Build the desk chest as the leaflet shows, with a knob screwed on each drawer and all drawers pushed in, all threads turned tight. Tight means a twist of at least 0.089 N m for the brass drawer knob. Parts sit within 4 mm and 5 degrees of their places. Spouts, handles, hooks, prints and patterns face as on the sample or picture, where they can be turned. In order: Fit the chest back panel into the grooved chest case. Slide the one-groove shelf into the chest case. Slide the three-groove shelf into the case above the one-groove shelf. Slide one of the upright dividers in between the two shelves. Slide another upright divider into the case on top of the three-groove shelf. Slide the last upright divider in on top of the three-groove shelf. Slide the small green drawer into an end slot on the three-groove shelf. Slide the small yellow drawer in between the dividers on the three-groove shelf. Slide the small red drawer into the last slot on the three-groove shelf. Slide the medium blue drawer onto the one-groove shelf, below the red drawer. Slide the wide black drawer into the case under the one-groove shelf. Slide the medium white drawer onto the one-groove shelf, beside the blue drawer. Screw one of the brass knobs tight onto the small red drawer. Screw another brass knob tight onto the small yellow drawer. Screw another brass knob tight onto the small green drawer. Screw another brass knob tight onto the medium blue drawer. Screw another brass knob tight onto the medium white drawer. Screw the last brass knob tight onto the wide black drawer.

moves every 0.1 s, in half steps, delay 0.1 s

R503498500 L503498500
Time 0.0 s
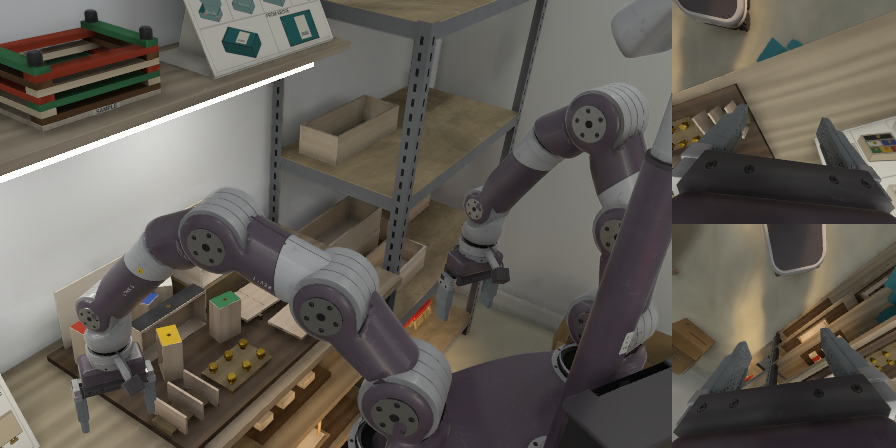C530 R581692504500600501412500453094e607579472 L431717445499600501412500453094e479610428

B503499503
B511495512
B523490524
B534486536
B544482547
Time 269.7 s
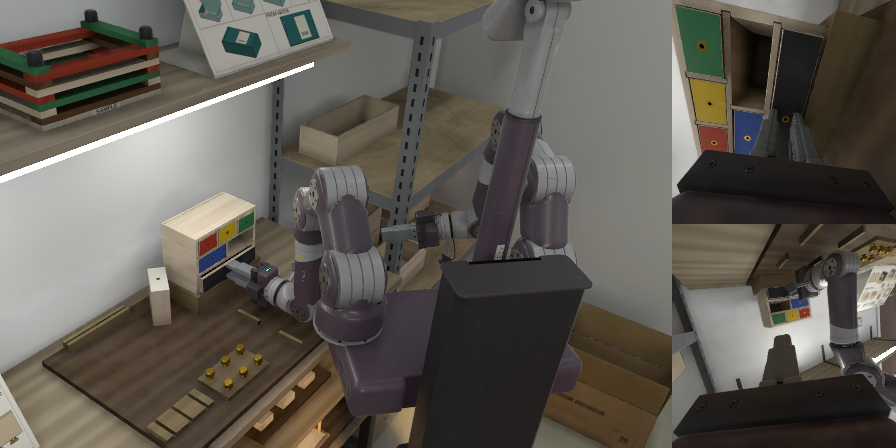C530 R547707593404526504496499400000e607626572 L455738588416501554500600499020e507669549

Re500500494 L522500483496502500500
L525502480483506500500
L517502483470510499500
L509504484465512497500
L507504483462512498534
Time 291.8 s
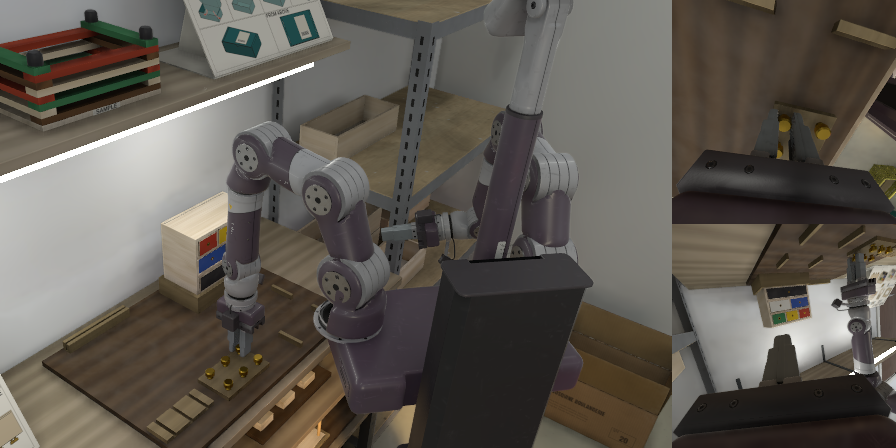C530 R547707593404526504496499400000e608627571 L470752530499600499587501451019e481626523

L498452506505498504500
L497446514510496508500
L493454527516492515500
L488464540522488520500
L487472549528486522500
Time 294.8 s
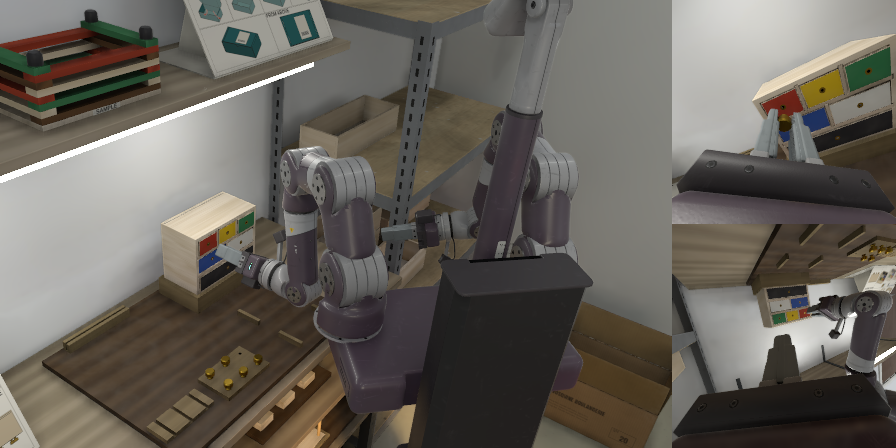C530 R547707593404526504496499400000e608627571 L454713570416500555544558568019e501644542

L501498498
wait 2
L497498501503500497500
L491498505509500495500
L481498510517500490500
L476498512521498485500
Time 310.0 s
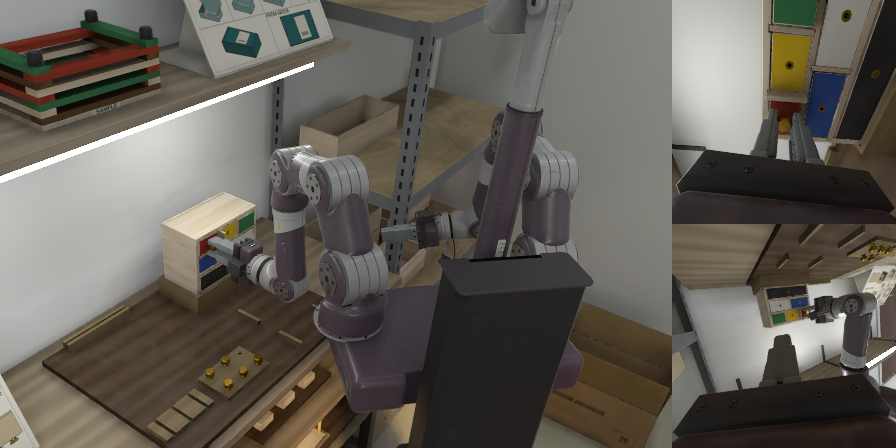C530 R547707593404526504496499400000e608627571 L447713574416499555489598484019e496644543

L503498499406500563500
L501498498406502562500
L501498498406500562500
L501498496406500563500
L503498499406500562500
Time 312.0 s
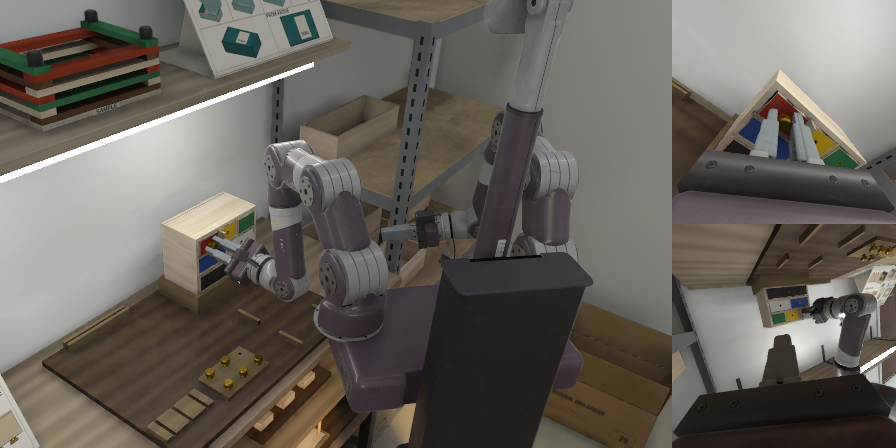C530 R547707593404526504496499400000e608627571 L447713574416500555549456575019e492645549

L501498498
L503498499497500503500
hold
hold
Re501500498 L501498498538500474507e496500505
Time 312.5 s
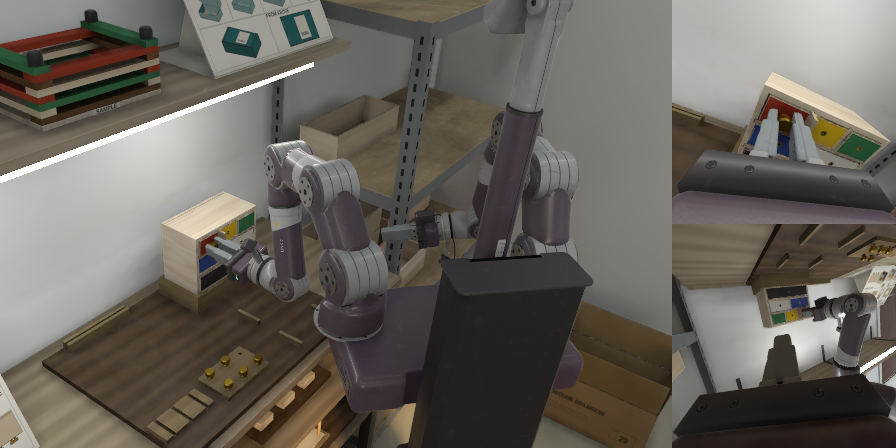C530 R547707593404526504496499400000e608627571 L447713575416499555553475581019e492645550

L501498498576500451500
L501498498594500438500
L501498498594500438500
L501498496594500438500
L501498496594500437500
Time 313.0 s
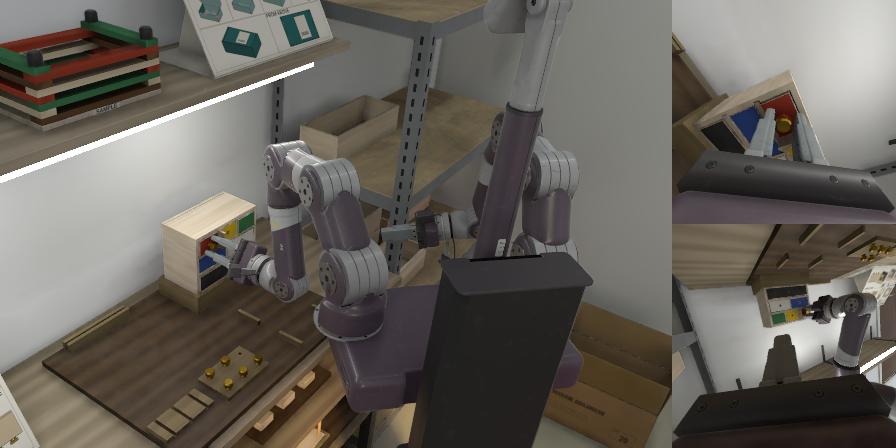C530 R547707593404526504496499400000e608627571 L447713574416499555527413540026e492645550

L501498498594500437500
L503498499594500437500
L503498499594500438500
L501498498594500438500
L501498498592500438500
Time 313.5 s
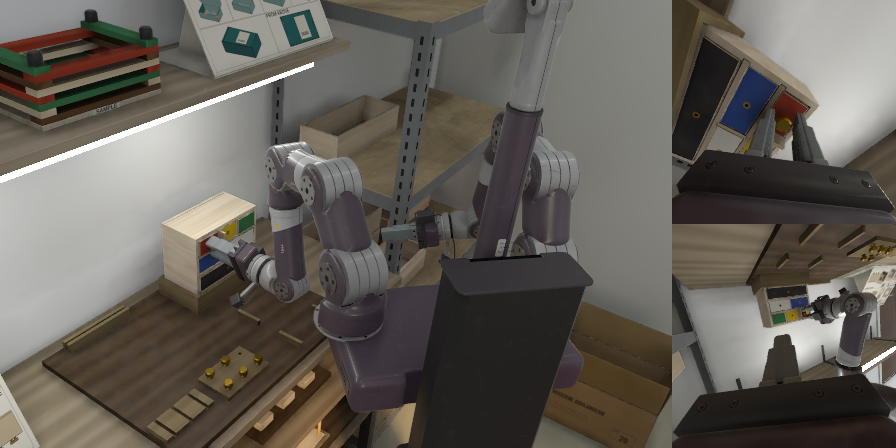C530 R547707593404526504496499400000e608627571 L447713574416499555474413459026e493645548

L501498498594500437500
L501498498594500437500
L501498498594500438500
L501498498594500438500
L503498499594500438500
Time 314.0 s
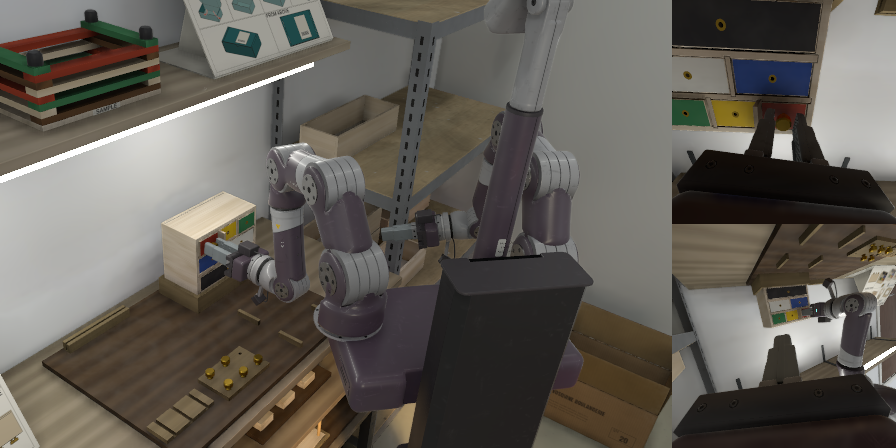C530 R547707593404526504496499400000e608627571 L447713574416499555445495416026e494645546

L503498499592500438500
L501498498594500438500
L501498498594500437500
L501498498594500437500
L501498498594500438500
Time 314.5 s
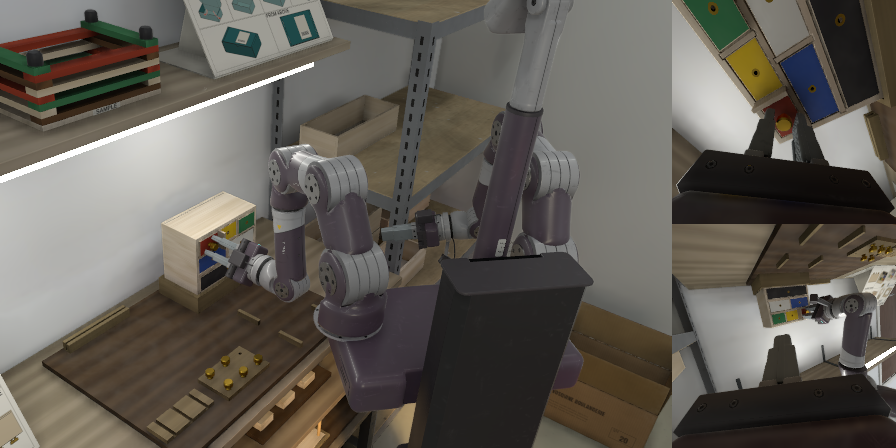C530 R547707593404526504496499400000e608627571 L447713574416500555469582452026e495644544

L501498498594500438500
L501498498596500437500
L501498496594500438500
L501498498594500438500
L503498499594500438500
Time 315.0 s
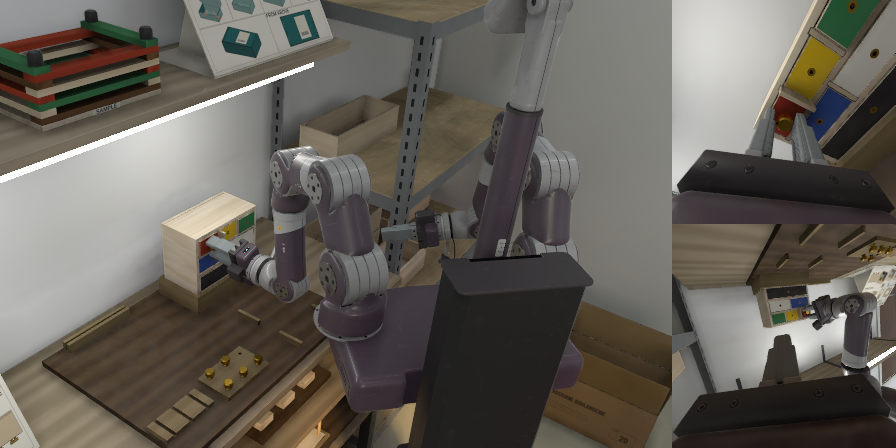C530 R547707593404526504496499400000e608627571 L447713574416499555521592533026e496644542

L503498499594500438500
Re501500498 L501496498582500447490e502498501
L501498498520500487500
L501498498451500532500
L501498498414500558500
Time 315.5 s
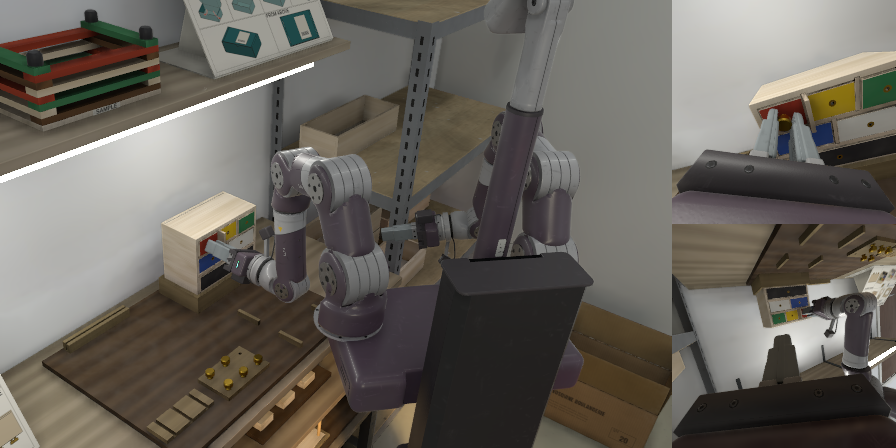C530 R547707593404526504496500400000e608627570 L447713574417499555546554571019e496644541

L501498498406500563500
L501498498406500563500
L501498498406500563500
L501498496406500562500
L501498498406500562500
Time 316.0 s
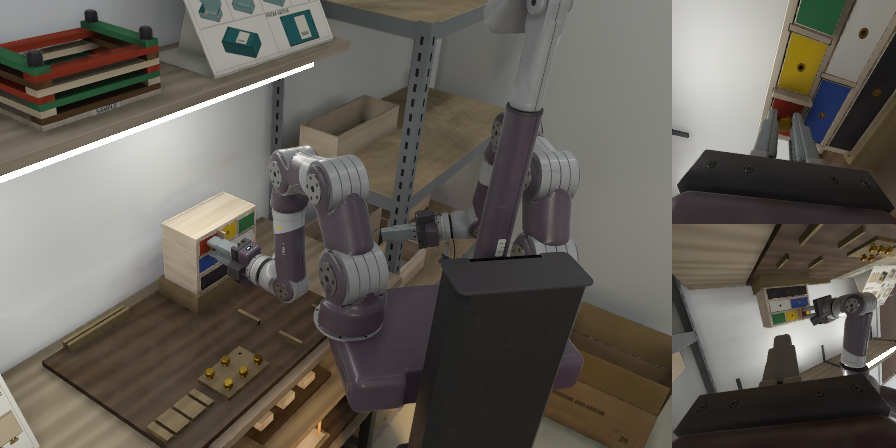C530 R547707593404526504496499400000e608627570 L447713574417499555499600501019e495644543

L503498499406500563500
L503498499406500562500
L501498498406500562500
L501498498406500562500
L501498498406500563500
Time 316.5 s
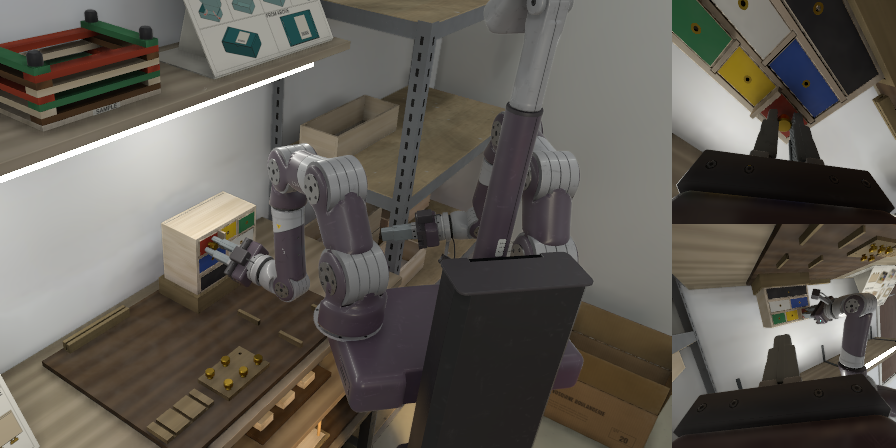C530 R547707593404526504496499400000e608627570 L447713574416500555453553429019e494644545

L501498498407500564500
L501498498406500562500
L501496498406500563500
L503498499406500563500
L503498497406500562500
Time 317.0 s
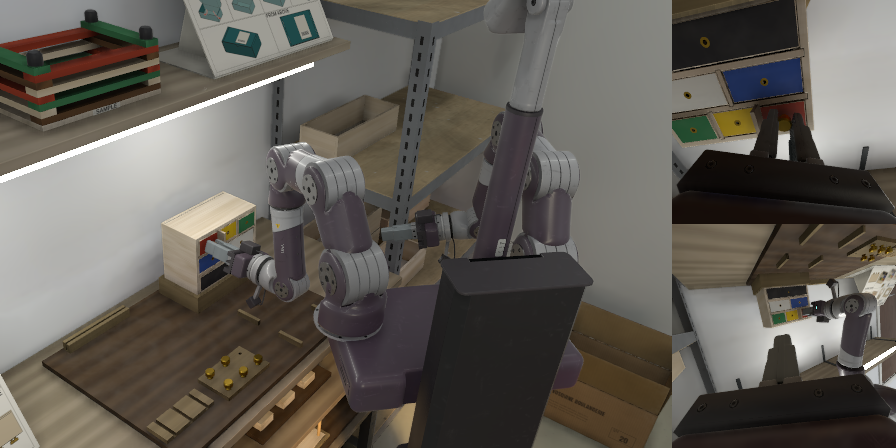C530 R547707593404526504496499400000e608627570 L447713574416499555451456425019e494644546

L501498498406500562500
L501498498408500562500
L501498498408500562500
L503498499406500563500
L503496499406500563500
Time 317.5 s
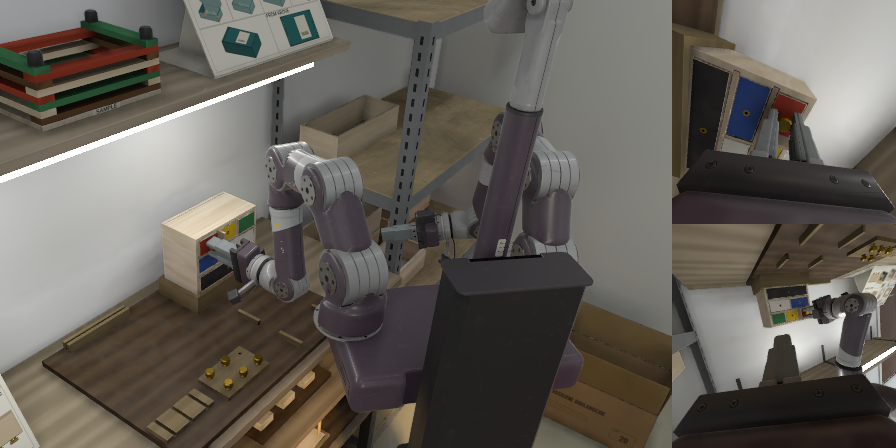C530 R547707593404526504496499400000e608627570 L447713574416499555495401491019e493645548

L503498499406500562500
L501498498406500562500
L501498498406502562500
L501498498406502562500
L501498498412500557500
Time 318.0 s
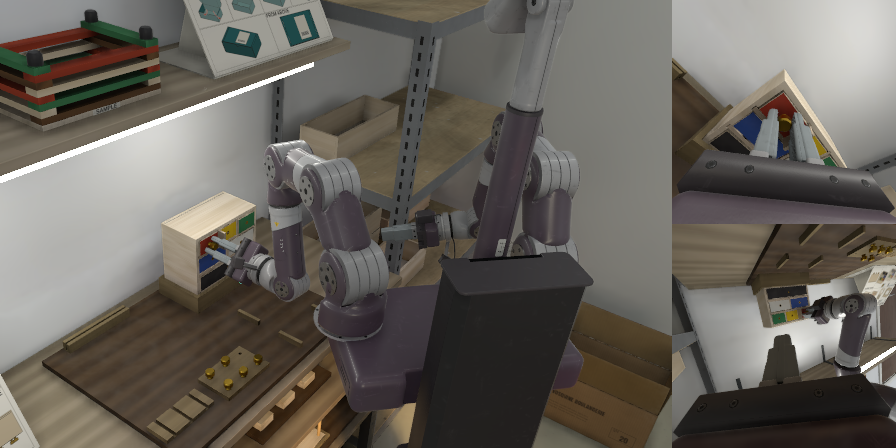C530 R547707593404526504496499400000e608627570 L447713574416500555543439566019e492644549

L501498498444500538500
L503498499479500515500
hold
hold
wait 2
L501498496
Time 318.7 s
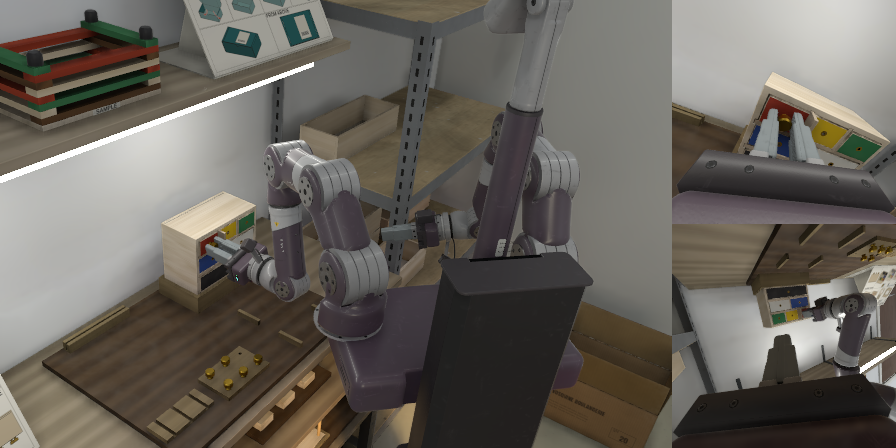C530 R547707593404526504496499400000e608627570 L447713574416499555553475581019e492645550

L500498496
hold
hold
hold
L501498498538500476507
L501498498576500451500
